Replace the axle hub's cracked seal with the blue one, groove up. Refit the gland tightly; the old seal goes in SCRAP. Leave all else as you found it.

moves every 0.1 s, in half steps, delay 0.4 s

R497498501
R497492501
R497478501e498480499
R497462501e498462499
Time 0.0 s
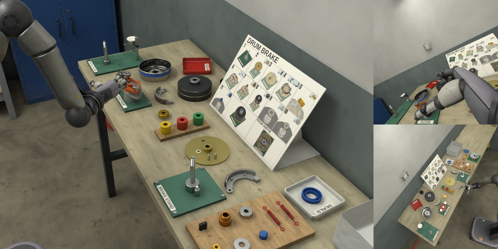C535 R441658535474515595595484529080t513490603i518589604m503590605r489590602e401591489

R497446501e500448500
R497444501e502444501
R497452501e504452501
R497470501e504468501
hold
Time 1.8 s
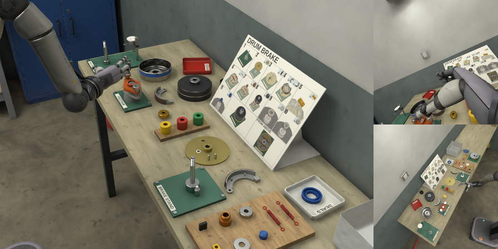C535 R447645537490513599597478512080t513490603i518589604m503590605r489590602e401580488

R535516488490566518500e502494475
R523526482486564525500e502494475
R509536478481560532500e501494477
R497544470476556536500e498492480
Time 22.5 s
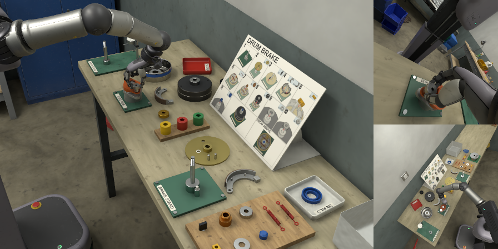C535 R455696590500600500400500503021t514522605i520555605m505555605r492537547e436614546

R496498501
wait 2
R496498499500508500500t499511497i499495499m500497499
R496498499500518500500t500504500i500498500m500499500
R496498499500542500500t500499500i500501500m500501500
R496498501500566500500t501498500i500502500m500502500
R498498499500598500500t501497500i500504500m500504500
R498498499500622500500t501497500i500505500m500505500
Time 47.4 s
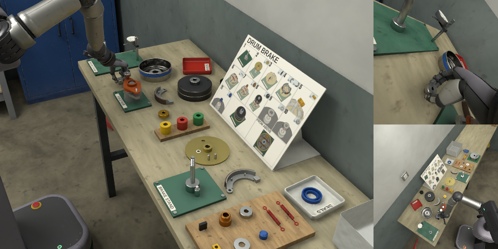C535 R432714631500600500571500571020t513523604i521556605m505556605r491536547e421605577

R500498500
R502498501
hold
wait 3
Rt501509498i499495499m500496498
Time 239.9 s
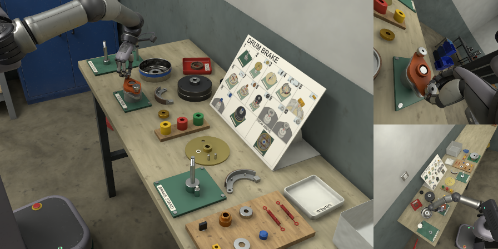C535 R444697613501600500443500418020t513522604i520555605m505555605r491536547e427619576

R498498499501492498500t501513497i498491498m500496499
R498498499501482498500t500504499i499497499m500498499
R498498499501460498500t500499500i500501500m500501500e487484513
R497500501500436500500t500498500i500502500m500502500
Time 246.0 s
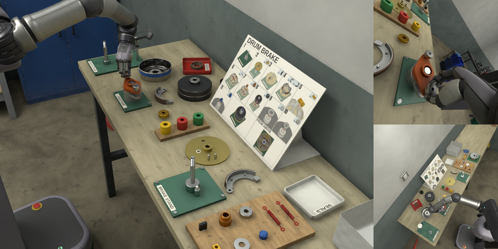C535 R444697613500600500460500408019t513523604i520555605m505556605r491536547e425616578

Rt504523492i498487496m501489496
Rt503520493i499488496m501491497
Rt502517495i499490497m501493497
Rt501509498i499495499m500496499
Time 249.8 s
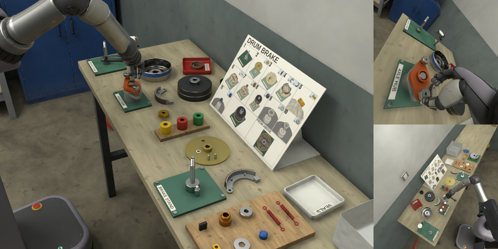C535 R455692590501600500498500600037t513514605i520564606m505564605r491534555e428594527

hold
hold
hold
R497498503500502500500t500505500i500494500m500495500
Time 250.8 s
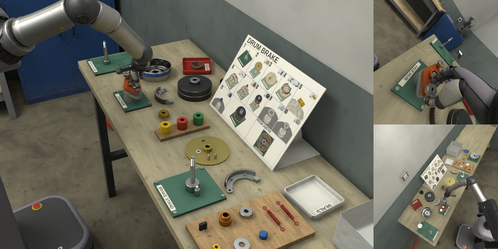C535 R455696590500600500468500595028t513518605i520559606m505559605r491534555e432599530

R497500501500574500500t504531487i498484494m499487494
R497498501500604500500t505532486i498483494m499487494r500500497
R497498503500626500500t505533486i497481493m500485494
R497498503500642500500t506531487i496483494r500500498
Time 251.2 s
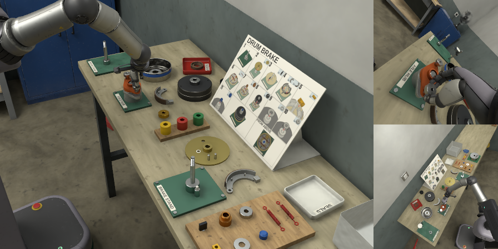C535 R455696590500600500479500598023t512520605i520555606m505556605r491534555e431598528

R497498501500648500500t506528489i497485494m500488495r500500498e505512497
R498498499500650500500t508522493i498490497m499492497r500500498
R498498499500652500500t508517496i498493498m499494498r500500498
R497498501500652500500t508513497i498494498m499496499r500501498
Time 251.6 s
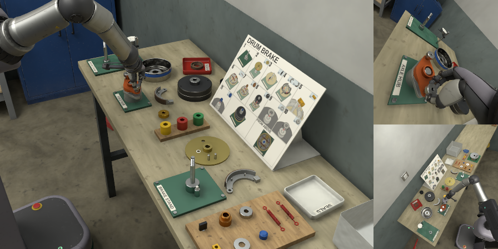C535 R455696590500600500535500594019t510522604i521553605m505554604r491534552e429596524

R497498501498652499500t507510498i498495498m500497499r500501498
R497498503498652499500t505508498m500498499e510522604
R495498503498652499500t504507499i499496499r500501499
R495498503500652500500t504510498i499495499m500497499r500501500
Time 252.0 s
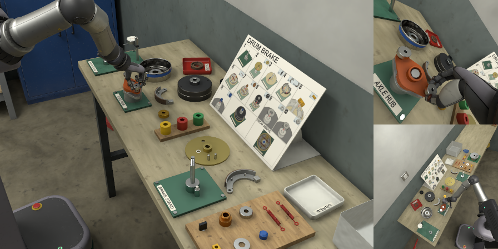C535 R456696590500600500593500538020t511521605i521553606m505555605r491534550e431598531

R495498503500652500500t504516496i498492498m500494498
R495498503500650500500t505521494i498490497m500491497
R493498502500650500500t505519494r500500499
R493498502500650500500t506518495m500492497
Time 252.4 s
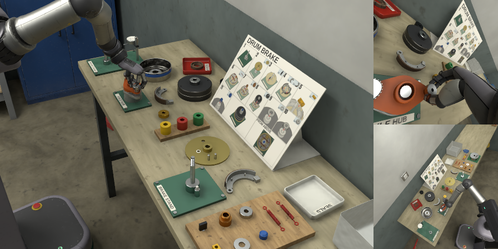C535 R456696590500600500590500456021t512520605i520554605m505555605r491535548e432602547

R493498502500650500500t506516495i498491497
R493498502500650500500t506514496i498492497m499493497
R491498503500648500500t504512497i498493498r500501500
R491498503500632500500t504514496i498492497m499489496
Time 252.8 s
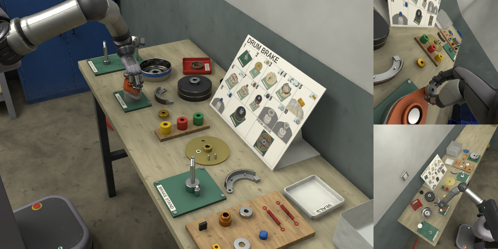C535 R456696590500600500527500404020t511522605i520554606m505556605r491536548e434609555

R490498505501610503500t504518494i498490497m499487495
R492498506502572501500t502519494
hold
Rt502518494
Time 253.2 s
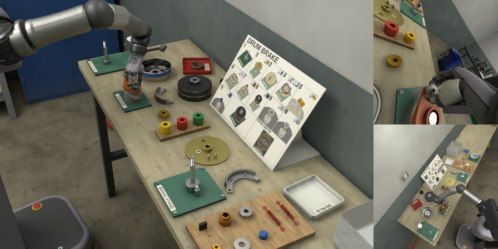C535 R456696589501600500448500415019t514523604i521553605m505557605r491536547e436617555

Rt504516495i498493498m500491497
Rt504514496i498494498m500492497
Rt504512496i498495498
Rt502506499i499497499m500496499
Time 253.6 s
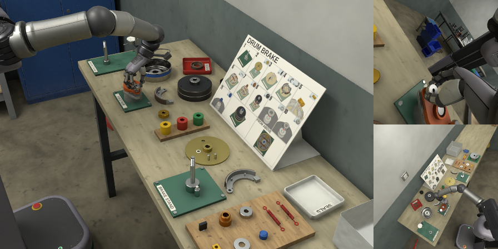C535 R456696589500600499418500442018t513523604i521551605m505557605r491537547e437618552

Rt499500500i500499500m500499500
Rt500499500i500501500m500501500
Rt500498500i499502500m499503500
Rt499497500i499502500m499504500
Rt499493500i500509499m500508500r500499502
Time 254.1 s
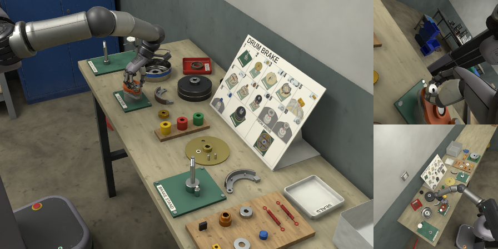C535 R456696589500600499418500442021t513522605i522553606m505557606r491537547e437619552

Ri499509499m500504500r500499504
Rt500497500i498508499r500499504
Ri498502500r500499504
Rr500499504
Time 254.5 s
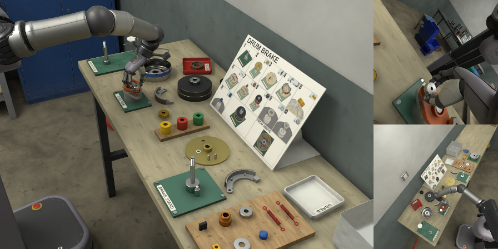C535 R455696590500600500418500442030t513518605i522558606m505562606r491536548e437618552

R497490501500494500500r500499504
R497478501500484500500i500499500
R492464512500460500500
R481456532500428500500
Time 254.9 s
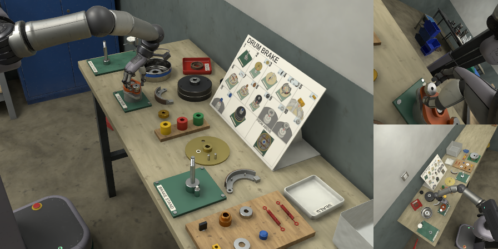C535 R455696590500600500418500442037t513514605i520565605m505564606r491535553e437618552

R469460555500398500500
R461474574500376500500
R456488582498366499500
R455494586498362499500
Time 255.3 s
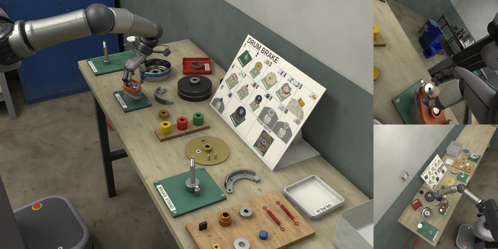C535 R455692591500600500430500429037t513515605i520564605m505564606r491534555e436616554

R457506581498370499500
R462522570500382500500
R471534549500404500500
R482540528500430500500
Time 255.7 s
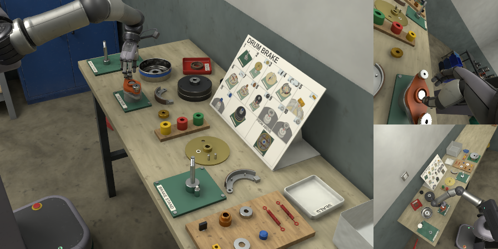C535 R449689603500600500493500400037t513515605i520564605m505564606r491534556e431611565

R492534512500458500500
hold
R498508499502492501500
hold
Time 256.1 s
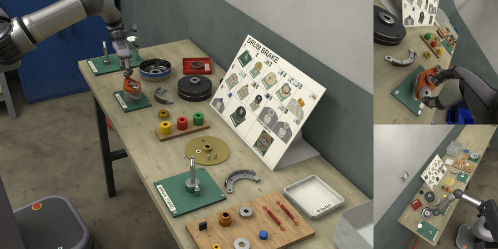C535 R444693613500600499550499413037t513515605i520564605m505564606r491534556e427610571

hold
hold
hold
hold
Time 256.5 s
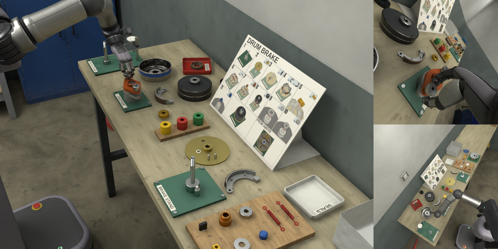C535 R444696613500600500558500418037t513515605i520564605m505564606r491534556e427610571

hold
hold
R498500499
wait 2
R499500497500502500500t500505500i500492500m501494499
R499500497500504500500i500490500
R499500497500508500500t500505500i500495500m500494500
R498500499499512497500t500505500i500498500m500495500
R497498501499520497500t500505500i500501500m500496500
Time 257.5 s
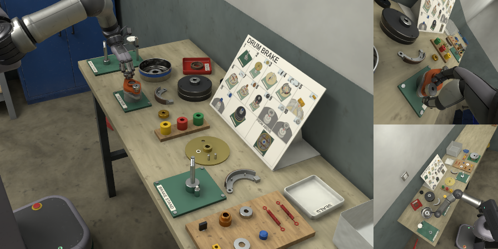C535 R444696613500600500557500418034t513516605i520562605m505563606r491534556e427610571

R497498501500530500500t500506498i500496499m500498499
R497498501500552500500t502519494i499490497m499492496r500500498
R498500499500572500500t504530488i498484495m499486493
R498498499500592500500t505529488m499486494r500500497
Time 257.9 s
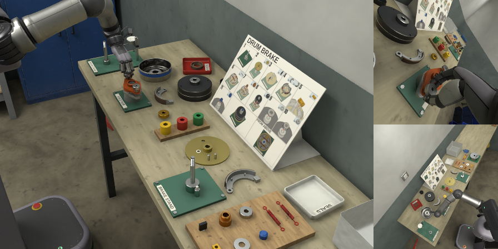C535 R444697613500600500552500415024t513520605i520557605m505556605r491534556e427611571

R498498499500604500500t505522492i498490497m500490496
R496498499500612500500t507523492i498489497m500489496r500500498
R496498499500614500500t510526490i497488496m500487495r500500498
R494498500500608500500t512528488i497487495m499484493r500500498
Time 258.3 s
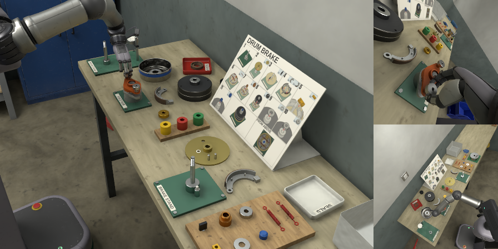C535 R444697613500600500520500402019t509523604i521554605m505555604r491534553e427615573

R494498500500596500500t513527489i497488496m499485494r500500498
R494498500500566500500t514524490i497490496m499486494r500501498
R493498502500538500500t515522492i497491497m500487495r500501498
R493498502t516520493i497493497m500490496r500501498
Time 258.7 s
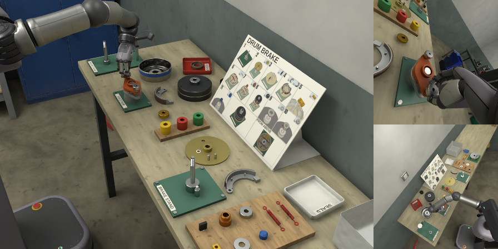C535 R444697613500600500461500408018t505524603i521553605m505556605r491534551e429622573

Rt517519494i497493498m499489496r500501498
Rt516518494m499490496
R501498498t513520493i497489497m499492497
Rt506510498i498494499m500497499
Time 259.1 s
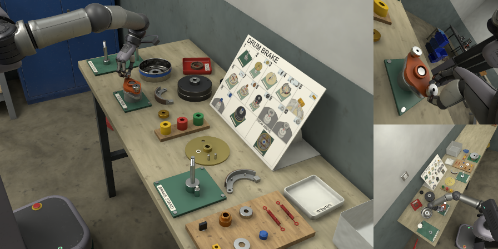C535 R444697613500600499436500423019t508523603i521555605m506555604r491535548e430624572

Rt499500500i500499500m500501500r500500501
Rt499499500i500501500m501502500
Rt501498500i500502500m500503500
Rt501497500i500504500m500504500
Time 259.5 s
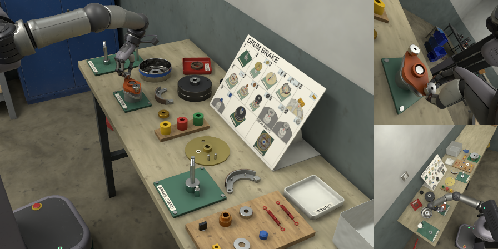C535 R443697613500600499436499424019t510523604i520556605m505554604r491536547e430624572

Rt502492500i500508499m500508500r500499502
Rt503484500i500515499m500516500r500499504
Rt503479500i500521500m500522501r500499505
Rt502476499i499522500m500524501r500499504
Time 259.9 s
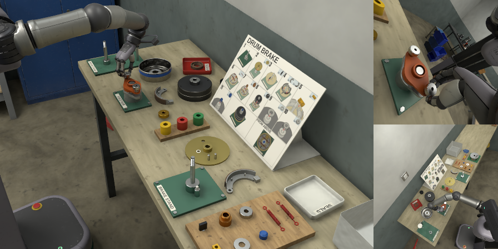C535 R444697613500600499435500424025t508520604i521558606m505558604r491536548e430624572

Rt502483499m500517500r500499503
Ri499508499r500499502
hold
Rr500500501
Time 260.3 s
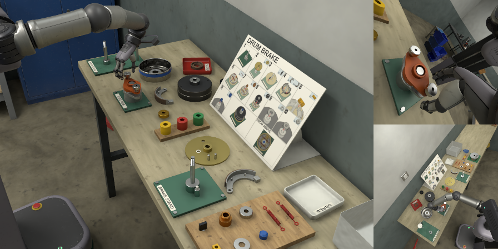C535 R444697613500600500435500424078t512494604i520585605m505585606r491534553e430624572

hold
R498490499
R498476499
R497450497506500494500
R492420493514500483500
R485402480522500471500
